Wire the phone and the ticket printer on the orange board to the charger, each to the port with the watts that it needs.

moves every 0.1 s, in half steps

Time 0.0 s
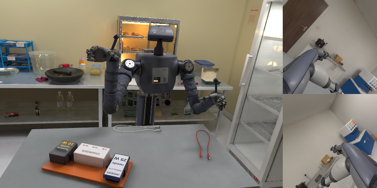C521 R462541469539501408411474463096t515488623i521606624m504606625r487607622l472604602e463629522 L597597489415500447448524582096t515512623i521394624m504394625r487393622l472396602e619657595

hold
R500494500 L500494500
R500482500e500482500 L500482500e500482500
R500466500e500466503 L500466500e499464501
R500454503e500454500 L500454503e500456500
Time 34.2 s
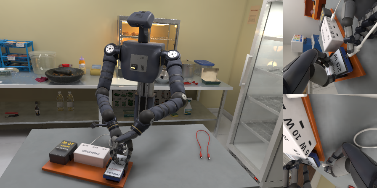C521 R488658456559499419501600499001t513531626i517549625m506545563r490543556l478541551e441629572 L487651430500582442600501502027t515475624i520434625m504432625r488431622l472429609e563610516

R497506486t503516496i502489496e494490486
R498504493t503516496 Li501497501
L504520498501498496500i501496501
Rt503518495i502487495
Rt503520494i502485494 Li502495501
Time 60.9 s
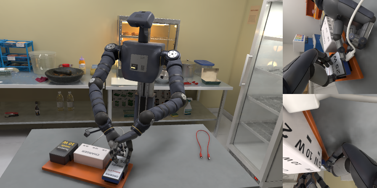C521 R486658446553508416526593526000t506536624i517551626m506545566r490542558l478541553e434606553 L487651430499581441600503503028t515475624i521432625m504432625r488431622l472429609e562610516

R500502494
hold
hold
R504496507497498503500 L507518504
R512490525495494506500 L509494503
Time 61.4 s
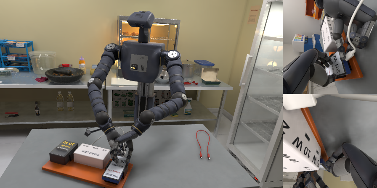C521 R487657447554508416524594524000t506535624i517550625m506545566r490542558l478541553e433607553 L488651430500581442600502503029t515475624i522429626m504432625r488431622l472429609e563610516

R517490535488484513500t509509498i501492497 L517462494
R515492533478472521500t509509499m500499501r500500501l501499501e466496510 L530430482i502499500
R517494529474468525500i501494498m500499502e476494505 L543428474i497503499
R518494525474468528500r500500502e485498505 L550454470i496504499
R518496522474466528500t507512497l500500501e487498505 L543480472i497504499
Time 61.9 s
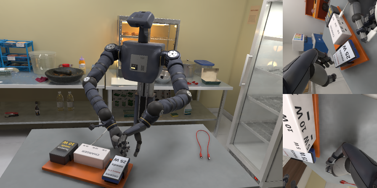C521 R492655456573505431499600507000t509532626i517549625m506544567r490542560l479540554e424606556 L498637424502582443600500503028t515475624i522430626m504432625r488431622l472429609e568604513

R518498522474466525500 L532494478
R516498521474466525500 L517498488
R518496522474468528500t504511498
R521496522474468528500t506511498i501493497
R522498520474468525500
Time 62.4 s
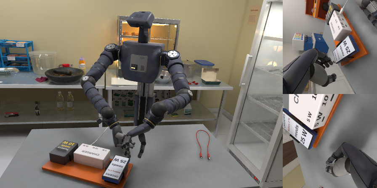C521 R498655463589512455476595478000t509532625i517549625m506544568r490542560l478540555e422605556 L501637422502582443600500502028t515475624i521432625m504432625r488431622l472429609e569602512

R523500519474468525500
R522500518473468526500
R523500519473468526500e498486493
R522500520475468526500e500482489
R522500518475466526500
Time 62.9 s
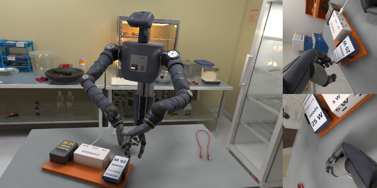C521 R504656469594527480466578447000t509531626i517548625m506544568r490542560l478540555e421602555 L501637422502582443600500502028t515475624i521432625m504432625r488431622l472429609e569602512

R520504516474466528500
R520504513473468526500
R520506513474468525500
R519506515474468525500
R517506514475470526500e509482487
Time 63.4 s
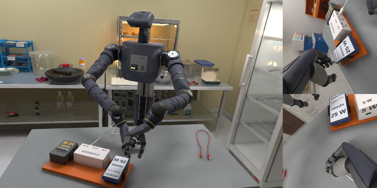C521 R509658474588547499471552420000t509531626i517548624m506544568r490542560l478540555e423600552 L501637422502582443600500503028t515475624i521432625m504432625r488431622l472429609e569602512

R516508509477472525500e511484488
R514508508478474521500e511492491
R512512508482480516500e510494493
R512516508488484513500
R507518507492490509500
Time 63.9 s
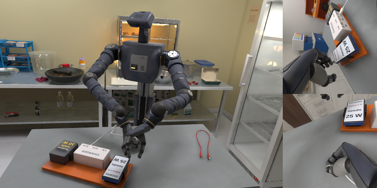C521 R513662476578562507482534408000t509531626i517548624m506544568r490542560l478540555e426597550 L501637422502582443600500503028t515475624i521432625m504432625r488431622l472429609e569602512

R504518504
R501514501
R500506500500500500500
hold
hold
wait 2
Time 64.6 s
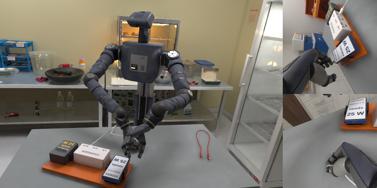C521 R513664476578563507482533407000t509531626i517548624m506544568r490542560l478540555e427598550 L501637422502582443600500502028t515475624i521432625m504432625r488431622l472429609e569602512

R500498503
R502494504
hold
hold
hold
hold
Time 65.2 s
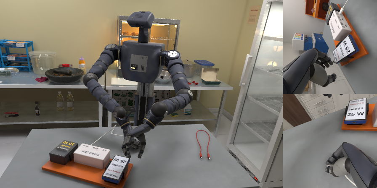C521 R513664477578563507482533407000t509531626i517548624m506544568r490542560l478540555e427598550 L501637422502582443600500502028t515475624i521432625m504432625r488431622l472429609e569602512

hold
hold
Rt504507499i501497499
Rt500501500i500499500
Rt500499500i499502501
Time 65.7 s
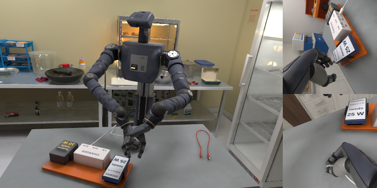C521 R513664477578563507482533407001t508530626i517548625m506544568r490542560l478540555e427598550 L501637422502582443600500502028t515475624i521432625m504432625r488431622l472429609e569602512

Rt501498500i499503501
Rt501497499i499504501
Rt503495499i499510501m500500501r500500501l500500501
Rt504491499i498518501m500500504r500499503l500500502
Rt505487499i499521500m500500505r500498503
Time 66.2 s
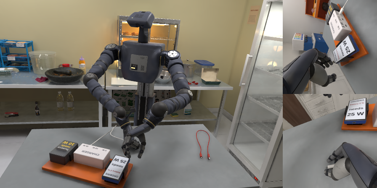C521 R513664477578563507482533407015t512522625i515562627m506543570r490541562l478540556e427598550 L501637422502582443600500502028t515475624i521432625m504432625r488431622l472429609e569602512

Rt503493500i499517499m500500504r500499503l500500502
Rt502499500i499509499m500500502r500500502
Ri499504499m500500501r500500502l500500502
Rt501502500i499503500m500500501
Ri500503500
Rl501499501
Ri500503500
Ri499503500
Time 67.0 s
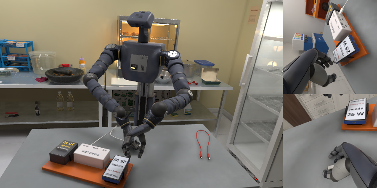C521 R513664477578563507482532407024t514519625i516574625m506543574r490540566l479539559e427598550 L501637422502582443600500502028t515475624i521432625m504432625r488431622l472429609e569602512

R499494501499498501500
R496480502496496504500i499503500
R490472505490494507500i500501500
R485478508484490515500i500499500
R479486511479486519500i500498500
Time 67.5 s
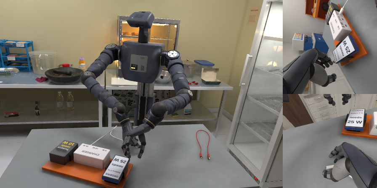C521 R510659478571570505486522403025t515519625i515576625m506543574r490540566l479539559e423595550 L501637422502582443600500502028t515475624i521432625m504432625r488431622l472429609e569602512

R476488511478484521500
R478490509479484519500
R479494508479486516500
R485494508482488513500
R489494506488492510500
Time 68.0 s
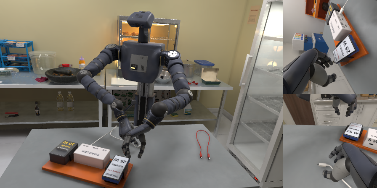C521 R504657480559581499496502400025t515519625i515575625m506543574r490540566l479539559e417594553 L501637422502582443600500502028t515475624i521432625m504432625r488431622l472429609e569602512

R493496504493494507500
Re497490497
hold
hold
hold
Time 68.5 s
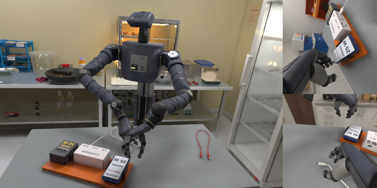C521 R503657480557582499498500400025t515519625i515575625m506543574r490540566l479539559e416593553 L501637422502582443600500502028t515475624i521432625m504432625r488431622l472429609e569602512

R506504497500492500500t500506500i500495500
R515510492500484500500
R521516489501478499500t500505500i500495500
R521520489500478500500t500505500i500495500
R515522490499486501500t500505500i500495500e540480477
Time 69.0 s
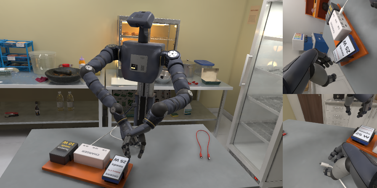C521 R508661478557582508514500401014t515527625i515568625m506543574r490540566l479539559e423585546 L501637422502582443600500503028t515475624i521432625m504432625r488431622l472429609e569602512

R511524497500494500500t500505500i500495500e525512493
R507522501t500505500i500495500e511524502
R504518501t500505500i500495500e506522505
Rt500505500i500495500e503514503
Rt500505500i501495500
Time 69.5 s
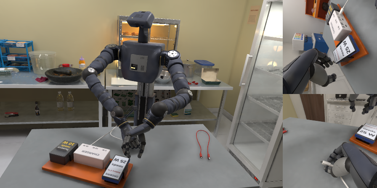C521 R509665478557582509516500401003t516534625i515561626m506543574r490540566l479539559e427588546 L501637422502582443600500502028t515475624i521432625m504432625r488431622l472429609e569602512

R500504500500500500500t499506500i501495500
Rt499506499i501495500
Rt499503499i500496500
Rt499507498i500494498
Rt500513495i502488495m500500497r500500497l500500497
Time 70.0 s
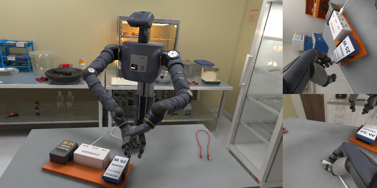C521 R509665478557582509516500401000t516537625i516557626m506543574r490540566l479539559e427588546 L501637422502582443600500502028t515475624i521432625m504432625r488431622l472429609e569602512

Rt501518493i503484493
Rt500517494m500500497r500500497l501500497
Rm500500497r500500497l501501498
Rm500500497l501501498
Rm500500497r500500497l500500498
R499498501m500500497l500500498
